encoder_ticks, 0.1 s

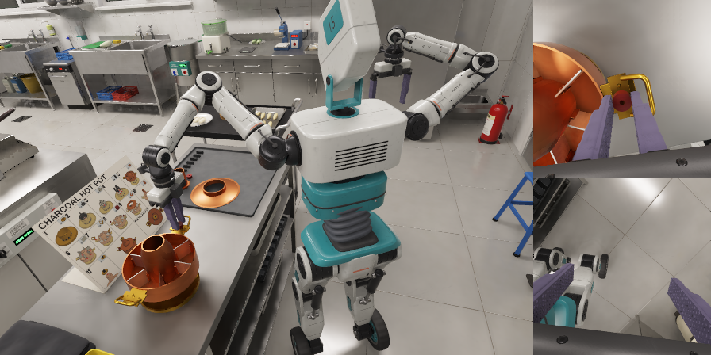R joints -16 115 54 118 -50 106 -131, 299 -309 329, 0 0 -100, 0 -100 0, 128. L joints 128 26 81 118 63 68 -86, 55 583 155, 0 0 -100, 82 -57 0, 25. Torso joints 377. Base. Camera -797 431 859, 81 -15 -57, -24 -97 -8
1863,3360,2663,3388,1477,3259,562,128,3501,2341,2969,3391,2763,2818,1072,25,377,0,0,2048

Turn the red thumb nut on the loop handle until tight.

1863,3360,2663,3388,1477,3259,562,128,3562,2333,2978,3391,2717,2768,803,0,377,0,0,2048
